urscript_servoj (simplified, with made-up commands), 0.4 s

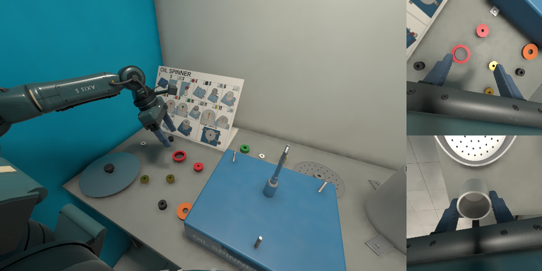R joints 115 107 -101 116 -92 104 -90, 277 -505 152, 0 -1 -100, 99 16 0, 52. L joints 98 78 -96 103 -72 74 -43, 447 341 143, 15 -37 -92, -91 -41 1, 74. Torso joints 265. Base. Head 27 38. Camera 106 40 486, 70 36 -61, 46 -89 0
right: servoj([2.0010, 1.8672, -1.7692, 2.0270, -1.6025, 1.8188, -1.5698])
right: rq_move(134)
left: servoj([1.7059, 1.3557, -1.6818, 1.8015, -1.2601, 1.2832, -0.7423])
left: rq_move(83)
set_torso([0.265])
set_base([0.000, 0.000, 0.0000])
set_head([0.4740, 0.6612])

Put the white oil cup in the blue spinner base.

right: servoj([1.9469, 1.7031, -1.7510, 2.2446, -1.4951, 1.7573, -1.1846])
right: rq_move(145)
left: servoj([1.5184, 1.2596, -1.7017, 1.5855, -1.1232, 1.1451, -1.1592])
set_base([0.000, 0.000, 0.0001])
